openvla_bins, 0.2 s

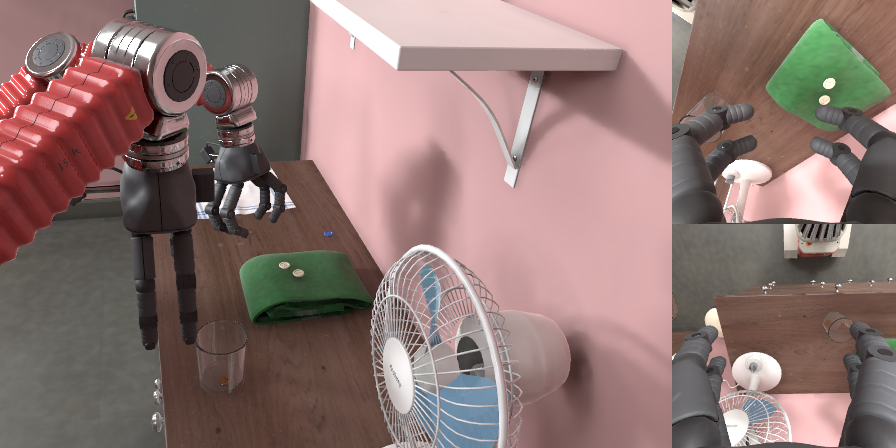R -182 67 636, -9 86 51, -29 -51 81, 126, tips 18 -74 147, 18 74 147, -18 74 147, -18 -74 147. L -145 4 1036, 11 92 38, 61 -36 70, 55, tips 18 36 136, 18 -35 135, -18 -35 136, -18 35 135. Camera 716, 9 -86 -51

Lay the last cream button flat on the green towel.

128 128 128 128 128 128 255 128 128 128 128 128 128 128 128 128 128 128 128 100 113 112 128 128 128 112 128 128 128 128 128 128 128 128 128 128 128 128
